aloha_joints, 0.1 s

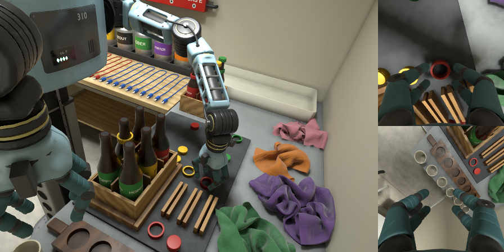R joints 103 75 -86 108 98 -104 -16, 429 -351 310, 0 0 -100, 64 77 0, 43, tips 19 -29 131, 19 30 131, -19 30 131, -19 -29 131. L joints 87 5 -121 55 -73 63 23, 551 51 46, 0 0 -100, 91 -41 0, 42, tips 18 30 131, 19 -29 131, -19 -30 131, -19 29 131. Torso joints 743. Base. Camera 651 -456 608, -28 76 -59, 90 42 11
[1.515, 0.081, -2.118, 0.961, -1.278, 1.092, 0.401, 0.38, 0.018, 0.030, 0.131, 0.019, -0.029, 0.131, -0.019, -0.030, 0.131, -0.019, 0.029, 0.131, 1.791, 1.304, -1.505, 1.887, 1.710, -1.811, -0.276, 0.39, 0.019, -0.029, 0.131, 0.019, 0.030, 0.131, -0.019, 0.030, 0.131, -0.019, -0.029, 0.131, 0.743, 0.000, 0.000, 0.000]

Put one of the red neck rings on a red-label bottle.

[1.471, 0.061, -2.125, 0.912, -1.287, 1.070, 0.385, 0.29, 0.018, 0.025, 0.131, 0.019, -0.024, 0.131, -0.019, -0.025, 0.131, -0.019, 0.024, 0.131, 1.791, 1.304, -1.505, 1.888, 1.710, -1.811, -0.276, 0.38, 0.019, -0.029, 0.131, 0.019, 0.030, 0.131, -0.019, 0.029, 0.131, -0.019, -0.030, 0.131, 0.743, 0.000, 0.000, 0.000]
